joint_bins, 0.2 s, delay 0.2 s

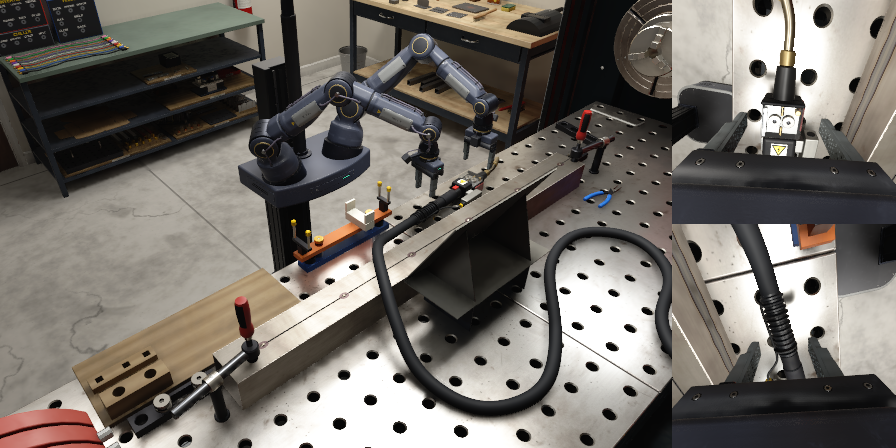R joints -46 68 -19 57 3 69 -48, 481 134 980, 0 0 -100, -99 12 0, 61. L joints 35 37 19 78 -35 64 -91, 471 432 972, 0 1 -100, 100 7 0, 92. Torso joints 557. Base. Camera 1505 -1093 1988, -63 51 -59, 64 77 -2

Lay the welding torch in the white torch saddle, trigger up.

130 128 130 128 126 128 120 141 128 128 128 128 128 128 128 214 128 128 128 128
